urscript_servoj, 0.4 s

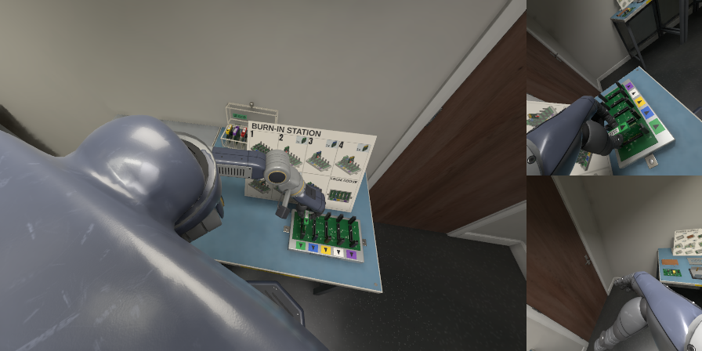R joints 88 87 -27 104 83 -98 79, 407 -412 586, 58 48 -66, 61 -79 -4, 96, tips 15 -12 123, 21 106 124, 4 106 125, -13 107 122, -28 104 102. L joints 77 58 -115 115 59 -48 -9, 361 133 116, -4 -2 -100, -59 80 1, 2, tips 15 -35 125, 16 -58 126, 7 -45 62, -10 -43 56, -22 -42 50. Torso joints 733. Base. Head 45 56. Camera 83 50 722, 39 40 -83, 71 -70 0
servoj([1.5393, 1.5178, -0.4740, 1.8181, 1.4482, -1.7188, 1.3842]) # right
rq_move(0) # right
set_thumb([0.015, -0.012, 0.123]) # right
set_index([0.021, 0.106, 0.124]) # right
set_middle([0.004, 0.106, 0.125]) # right
set_ring([-0.013, 0.107, 0.122]) # right
set_little([-0.028, 0.104, 0.102]) # right
servoj([1.3489, 1.0206, -2.0079, 2.0059, 1.0293, -0.8376, -0.1583]) # left
rq_move(249) # left
set_thumb([0.015, -0.035, 0.125]) # left
set_index([0.016, -0.058, 0.126]) # left
set_middle([0.007, -0.045, 0.062]) # left
set_ring([-0.010, -0.043, 0.056]) # left
set_little([-0.022, -0.042, 0.050]) # left
set_torso([0.733])
set_base([0.000, 0.000, 0.0000])
set_head([0.7913, 0.9724])

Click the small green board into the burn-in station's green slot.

servoj([1.3483, 1.0206, -2.0084, 1.9993, 1.0335, -0.8340, -0.1647]) # left
rq_move(255) # left
set_thumb([0.016, -0.049, 0.120]) # left
set_index([0.018, -0.046, 0.121]) # left
set_ring([-0.010, -0.044, 0.056]) # left
set_little([-0.021, -0.041, 0.051]) # left
set_base([0.000, 0.000, 0.0001])
set_head([0.7891, 0.9716])
